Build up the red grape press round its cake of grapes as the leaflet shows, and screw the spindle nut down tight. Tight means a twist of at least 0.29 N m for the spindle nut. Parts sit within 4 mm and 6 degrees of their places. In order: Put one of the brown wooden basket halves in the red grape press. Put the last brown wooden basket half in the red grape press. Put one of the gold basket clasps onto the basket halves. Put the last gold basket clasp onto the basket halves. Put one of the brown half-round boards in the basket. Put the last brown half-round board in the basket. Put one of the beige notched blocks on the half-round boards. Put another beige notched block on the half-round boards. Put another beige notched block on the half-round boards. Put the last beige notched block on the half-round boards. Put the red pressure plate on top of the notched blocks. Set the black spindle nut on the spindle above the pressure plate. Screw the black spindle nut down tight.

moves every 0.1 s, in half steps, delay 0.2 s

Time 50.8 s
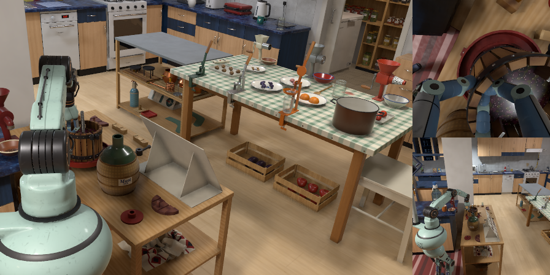C526 R363707655492599510569499572006t500484645i503507641m495507642e387607573

R500498500
hold
hold
hold
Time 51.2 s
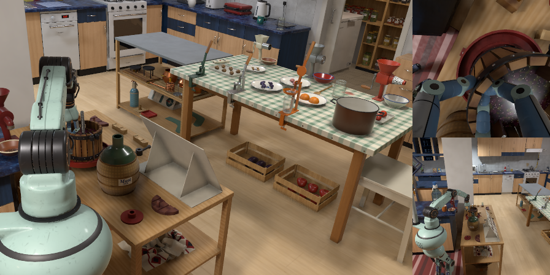C526 R363708655492599510569499572005t500484645i503507641m496507642e387608573

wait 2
R500500500i480484481
Rt500520489i487489488m515487487
Rt500504497i504498500m498497499
Rt500491501i518507505m483506504
Rt500489502i520508506m480508505
Rt500489502i521508506m479507505
Rt500495501i511503502m489504502
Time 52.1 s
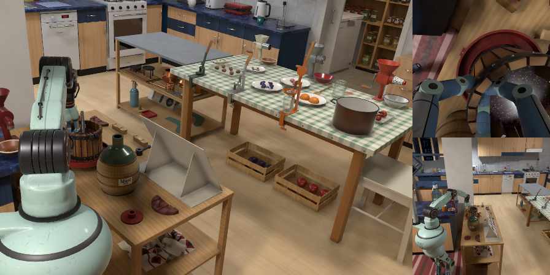C526 R363708655492599510570499572012t500481645i507508642m492508642e387608573

Rt500499500i503500500
Rt500501500
R502500502m498499500
R503500505i499498500
